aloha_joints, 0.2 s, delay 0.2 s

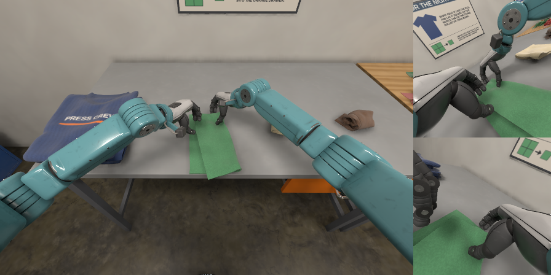R joints 70 10 -55 54 51 -49 24, 691 -34 842, -1 32 -95, 97 24 7, 55, tips 15 12 124, 21 82 125, 4 82 125. L joints 56 29 -54 103 30 -55 47, 586 39 895, 19 -36 -92, -91 28 -29, 36, tips 15 -21 124, 21 -72 125, 4 -72 125. Torso joints 255. Base. Head 0 49. Camera 167 0 1307, 66 0 -75, 0 -100 0
[0.979, 0.501, -0.943, 1.799, 0.529, -0.967, 0.826, 0.37, 0.015, -0.021, 0.124, 0.021, -0.072, 0.125, 0.004, -0.072, 0.125, 1.222, 0.175, -0.961, 0.937, 0.893, -0.851, 0.426, 0.57, 0.015, 0.012, 0.124, 0.021, 0.082, 0.125, 0.004, 0.082, 0.125, 0.255, 0.000, 0.000, 0.000, 0.001, 0.850]

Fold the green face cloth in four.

[0.735, 0.580, -0.935, 2.154, 0.203, -1.016, 0.961, 0.38, 0.015, -0.021, 0.124, 0.021, -0.073, 0.125, 0.004, -0.072, 0.125, 1.219, 0.174, -0.962, 0.936, 0.889, -0.845, 0.427, 0.57, 0.015, 0.012, 0.125, 0.021, 0.083, 0.125, 0.005, 0.082, 0.126, 0.255, 0.000, 0.000, 0.000, 0.002, 0.850]
